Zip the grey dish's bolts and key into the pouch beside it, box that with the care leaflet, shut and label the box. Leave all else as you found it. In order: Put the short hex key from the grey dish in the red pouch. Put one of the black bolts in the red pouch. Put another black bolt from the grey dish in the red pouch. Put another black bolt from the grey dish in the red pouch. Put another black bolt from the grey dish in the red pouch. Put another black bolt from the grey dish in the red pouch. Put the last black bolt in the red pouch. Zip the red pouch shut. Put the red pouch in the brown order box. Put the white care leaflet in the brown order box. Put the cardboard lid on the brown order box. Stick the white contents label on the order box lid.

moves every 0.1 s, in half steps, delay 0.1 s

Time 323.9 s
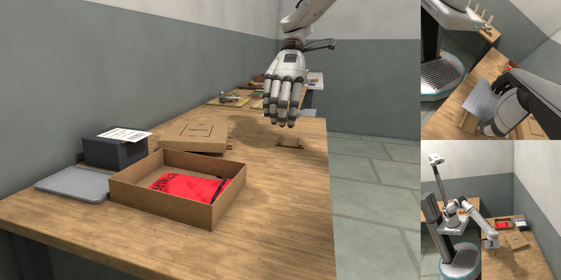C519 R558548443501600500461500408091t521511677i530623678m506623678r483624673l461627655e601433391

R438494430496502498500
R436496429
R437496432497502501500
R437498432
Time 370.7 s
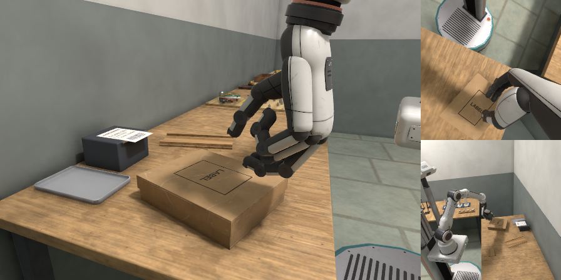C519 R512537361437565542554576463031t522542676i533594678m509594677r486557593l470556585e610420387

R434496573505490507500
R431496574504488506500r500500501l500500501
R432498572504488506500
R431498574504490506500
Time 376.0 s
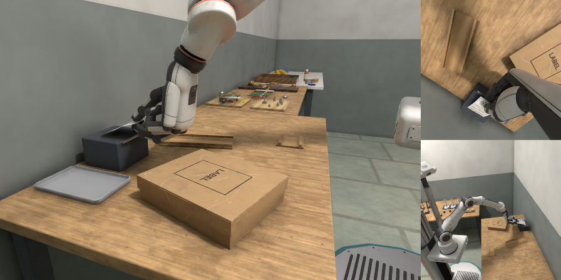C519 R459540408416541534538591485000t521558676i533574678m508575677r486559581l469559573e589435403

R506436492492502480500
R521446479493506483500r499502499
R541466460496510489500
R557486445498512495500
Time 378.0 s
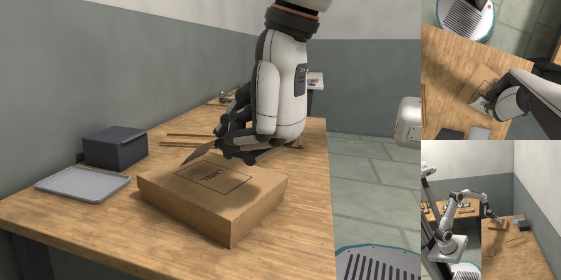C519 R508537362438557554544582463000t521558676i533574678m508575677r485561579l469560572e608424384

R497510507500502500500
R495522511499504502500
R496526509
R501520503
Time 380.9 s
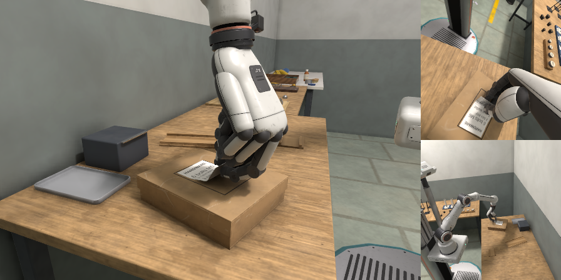C519 R508549362470592526569540439002t521555676i534577678m509579677r485561579l469560572e590437393

R490502511478504476500t500489500i501519500m500516500r500497508l501497507
R491502509476506475500t500492500i500517500m500514500r500498506l502496506
R493504510478506476500i499511500m500508500r501496506l501498507
R496506509478506476500r501498505l501499505
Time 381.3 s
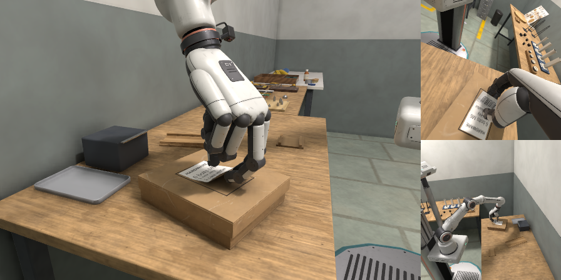C519 R507550363488599510572515432032t521543676i534595677m509597678r486558587l469555579e581449398

R496508509482506478500m500499500l500501504
R496508509484506481500i500499500m500496500r500500503l501500503
R500504504491504491500i500497500m500493500r499501502
Ri500495501m500493500r499501502
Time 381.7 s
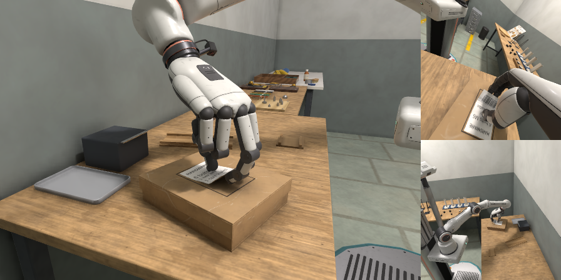C519 R506552364503600497570495429034t521542676i533598677m509596678r486556592l470556584e576460402

R504498500500500500500i500494501m500495500
Rm500496500r500501501
hold
hold
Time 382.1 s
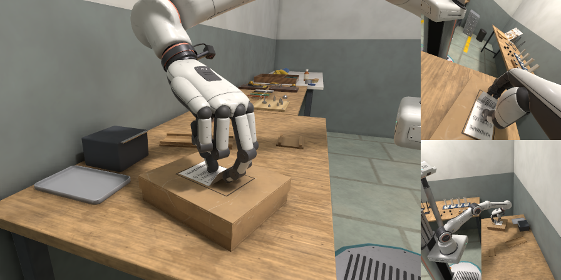C519 R507552364504600496570495429028t521542676i533592678m509591678r486557593l470555585e576460402

Rm500499500
R502498501
R501502503m500501500
R501510503
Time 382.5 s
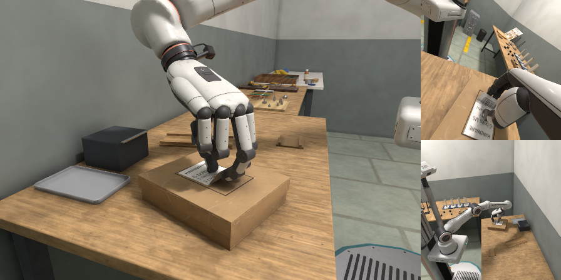C519 R506552364504600496570495429027t521542676i533591678m509590678r486557593l470555585e575461402

hold
R502506501m500501500
Rt500498501
hold
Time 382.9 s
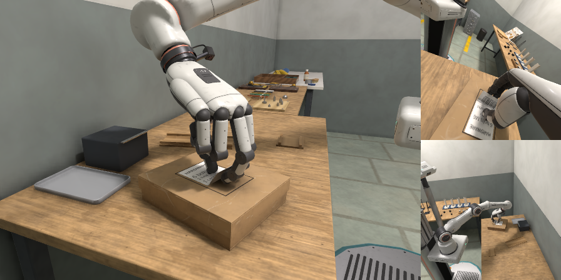C519 R506553364503600497570495429026t521544676i533591678m509591678r486557593l470555585e575461402

Rt500495501i500501500m500502500
Rt500488501i500507500m500507500
R504504500t500480501i500512500m500512500
R505502498t500473501i500515500m500515500
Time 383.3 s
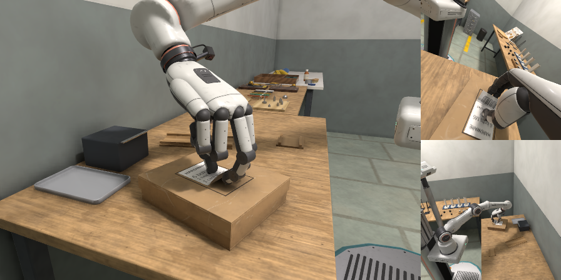C519 R506553364503600497570495429038t522539676i533598678m509598678r486557593l470555585e575461402

R505502498t500474500
R505504498t500480500
R507504499t500486500
R508502497t500491500
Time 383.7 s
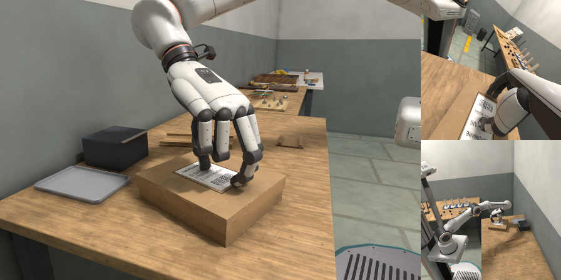C519 R507552363503600497570496429069t522518676i533608678m509608678r486557593l470555585e576460401

R508504497t500494500
R508502497t500498500
R508502497t500502500
R509502495t500505501
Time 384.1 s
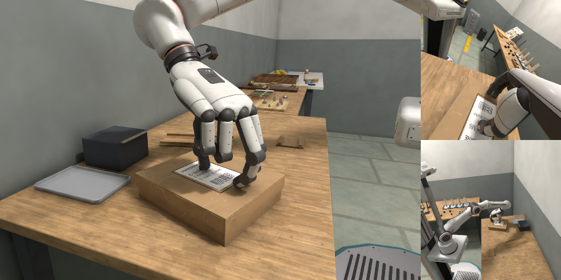C519 R508553362503600497570496429074t521513676i533608678m509608678r486557593l470555585e576458401

R510502494t500507501
Rt500510501
R509502495t500512500
Rt500512500
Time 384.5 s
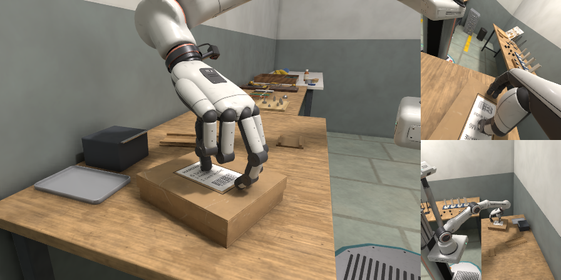C519 R508552361503600497570496429070t521517677i533608678m509608678r486557593l470555585e577457401

Rt500512499
Rt500511499
hold
Rt500507499
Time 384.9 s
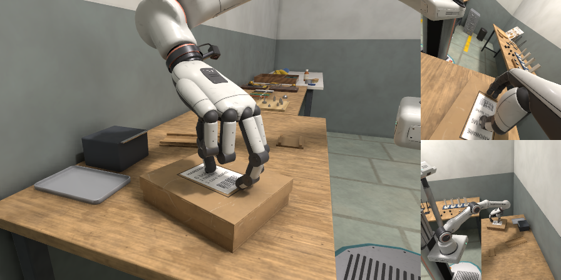C519 R509552361503600497570496429061t521526677i533608678m509608678r486557593l470555585e577457401

hold
R498494504t501504500
R488484512500500500500
R479482521503502504500t500497501
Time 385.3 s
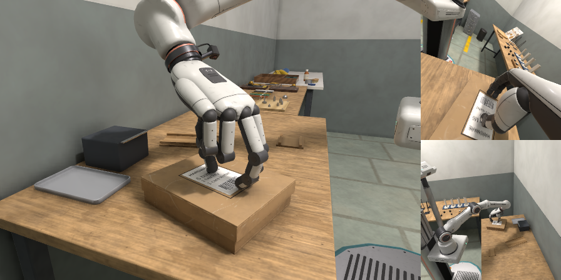C519 R507551362503600497570496429057t522530676i533608678m509608678r486557593l470555585e576459401

R474492523503502504500t500495500
R481506516t500495500
R492514507502500501500
R501510503
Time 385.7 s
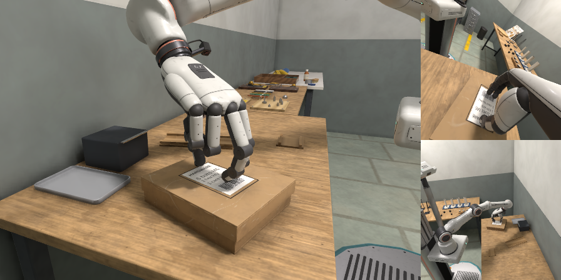C519 R503552366502600499569498428062t521525676i533608678m509608678r486557593l470555585e574463402

hold
hold
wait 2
R502500501
R502504501
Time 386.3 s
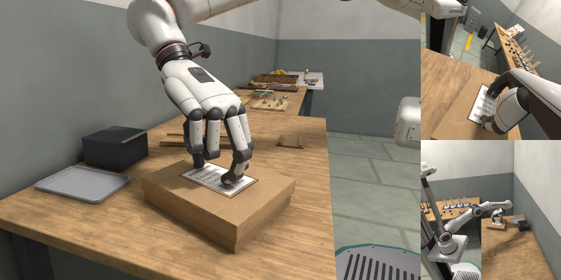C519 R503553366501600499569498428062t521525676i533608678m509608678r486557593l470555585e574463402

R502506501
R504506500
R504506500
Ri501500500
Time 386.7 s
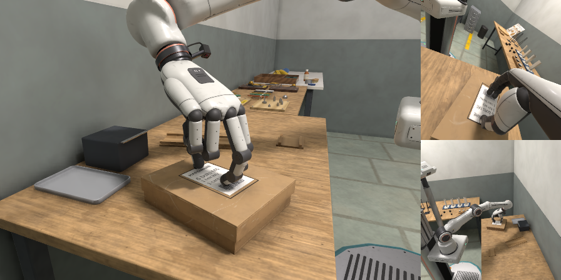C519 R503553366501600499569499428062t522525676i533608678m509608678r486557593l470555585e574463402

Rt500499501
hold
hold
R504506502498500499500t499499500
hold
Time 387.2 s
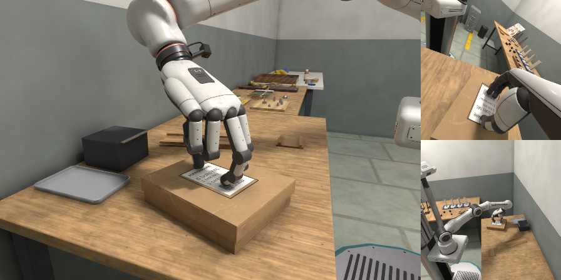C519 R503553366501600500569499428062t522525677i534608678m509608678r486557593l470555585e575463402

Rt499498500
Ri499500500
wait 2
R504508502500500500500
R504508500502500501500
R504508500503500504500
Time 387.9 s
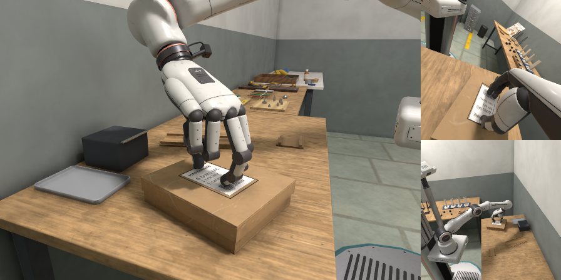C519 R503553366500600500569500428062t521525677i533608678m509608678r486557593l470555585e575462402

R504506500503500504500
R504506502505500504500
R504506502504500506500t500501500i501501500
Ri501501500
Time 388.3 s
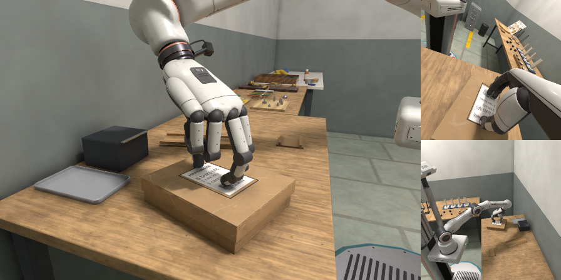C519 R503553366498600502569503427063t521524677i533607678m509608678r486557593l470555585e576459401

hold
Ri501502500
R502506501
Ri500502501
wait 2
R504478500t500496500i500507501m500504501
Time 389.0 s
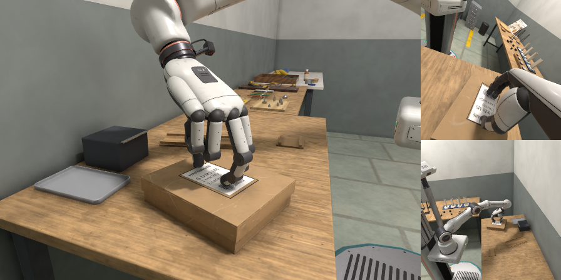C519 R503553366498600502569503427063t521524677i534608678m509609678r486557593l470555585e576459401

R508450502505498504500t500490500i500514500m500510500
R519424502510498511500t500485500i500515500m500515500
R533418505515496516500t500483500i500515500m500517500
R542420509520494518500t500482500i500515500m500517500
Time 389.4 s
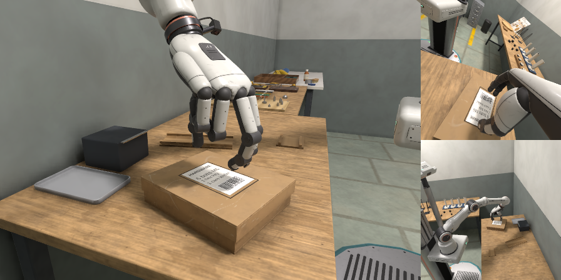C519 R506539367490599509569513429093t521510677i534625679m509624678r486557593l470555585e584443400

R548430512524494520500t500482500i500516500m500517500
R557438514523492522500t500482499i500516499m500517500
R568440519522490524500t501486498i499509500m500515500
R576446526519490520500i500507498
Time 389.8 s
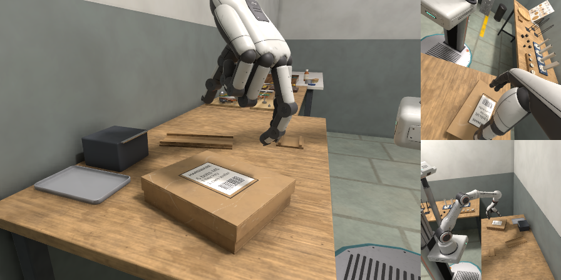C519 R517525371472593524569537438136t521487676i534646678m509645678r486557593l470555585e604421400

R585454530518490518500i500503499
R593462533516488517500
R594466534515488516500
R594470536513488515500
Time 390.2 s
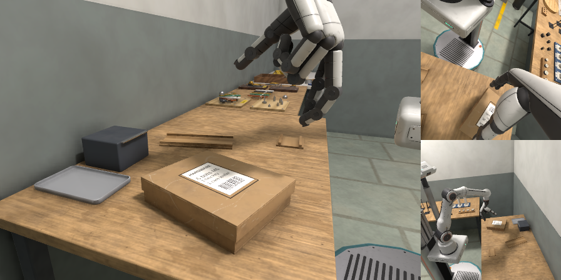C519 R535516378456584531567554449136t522484675i533645678m509649678r486557593l470555585e629406405

R592470535514488513500
R578474531511490510500
R559480524508492506500
R535490515505496503500
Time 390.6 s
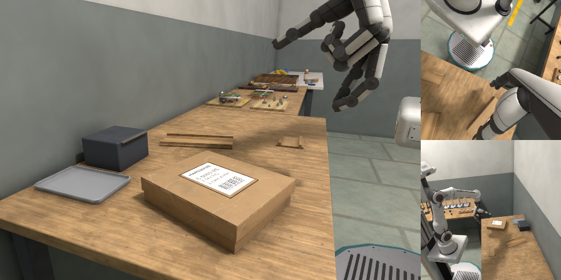C519 R552510384445576533565565460136t522484675i533646678m509649678r486557593l470555585e650401412

R514496507
hold
R499500502501502498500
hold
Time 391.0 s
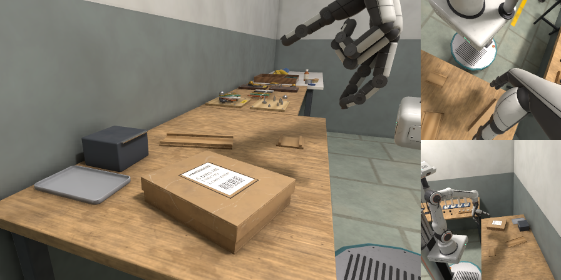C519 R553509385444576534565565461136t522484675i533646678m509649678r486557593l470555585e652401413

hold
hold
hold
hold
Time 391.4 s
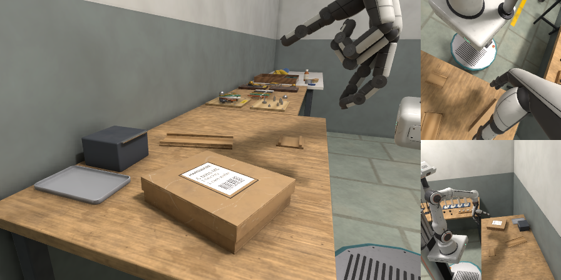C519 R553509385445576534565565461136t522484675i533646678m509649678r486557593l470555585e652401413

hold
hold
hold
hold
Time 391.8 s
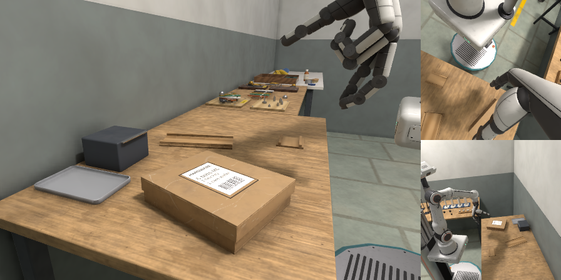C519 R553509385445576534565565461136t522484675i533646678m509649678r486557593l470555585e651401413

done
